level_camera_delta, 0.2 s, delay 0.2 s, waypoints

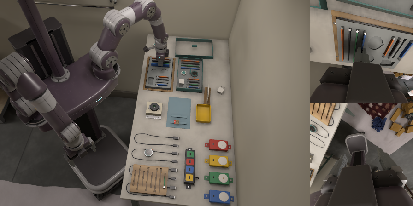R -308 1093 438, 0 100 0, -75 0 -66, 94. L 33 1278 1114, 0 100 0, -10 0 -99, 3. Base. Camera 2146, 0 84 54, 100 0 0

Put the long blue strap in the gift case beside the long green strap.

R500500500500500500500 L500504500500500500497 B500500500
